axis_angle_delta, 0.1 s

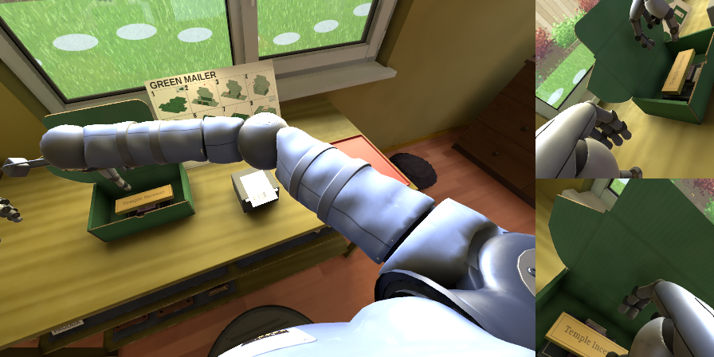R 574 200 158, 3 0 -100, 100 2 3, 51, tips 15 13 124, 24 79 125, 6 80 125, -10 41 66, -21 40 59. L 515 452 151, 15 -10 -98, -78 60 -18, 36, tips 15 -21 125, 21 -72 126, 4 -72 126, -13 -73 121, -28 -76 110. Base. Head -20 52. Camera 121 -26 588, 58 -21 -78, -34 -94 0

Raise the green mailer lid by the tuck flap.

right position: -0.3 -0.1 4.5; rotation: 0.01 -1.00 0.00 1.6; gripper: 5.1; thumb: 0.0 -0.1 0.0; index: 0.0 0.0 0.0; middle: 0.0 -0.1 0.0; ring: 0.0 0.0 0.0; little: 0.0 -0.1 0.0
left position: 0.2 -2.1 -0.4; rotation: 0.16 0.13 -0.98 8.8; gripper: 3.6; thumb: 0.0 0.0 0.0; index: 0.0 0.0 0.0; middle: 0.0 0.0 0.0; ring: 0.0 0.0 0.0; little: 0.0 0.0 0.0
base: 0.0 0.0 0.0
